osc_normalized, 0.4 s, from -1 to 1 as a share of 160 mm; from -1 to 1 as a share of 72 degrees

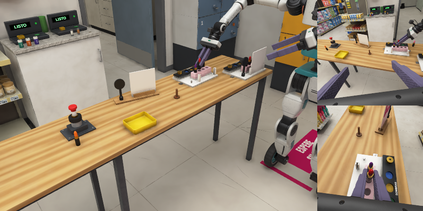R 477 -567 902, 67 0 -75, 0 -100 0, 19. L 573 -57 1130, 32 -80 -50, -93 -37 0, 128. Base. Camera 1645 493 1531, -53 -68 -51, -77 63 -4

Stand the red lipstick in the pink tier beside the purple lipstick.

[-0.006, 0.004, -0.103, 0.000, 0.000, 0.000, 0.78, 0.000, 0.000, 0.000, 0.000, 0.000, 0.000, -1.00, 0.000, 0.000, 0.000]
